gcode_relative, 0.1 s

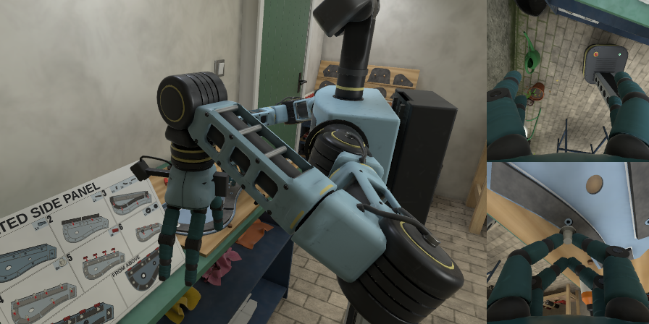R 371 -290 900, -19 -19 -96, 70 -71 0, 7, tips 19 -12 130, 19 12 130, -19 5 131, -19 -6 131. L 272 410 1123, 0 0 -100, 0 -100 0, 112, tips 19 66 131, 19 -66 131, -19 -66 131, -19 66 131. Base. Camera 118 825 1444, 19 -90 -38, -97 -22 5

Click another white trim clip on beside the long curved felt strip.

T1 G91 G1 X-0.3 Y-0.5 Z-3.2 A0.2 B-0.1 C0.0 S0.0
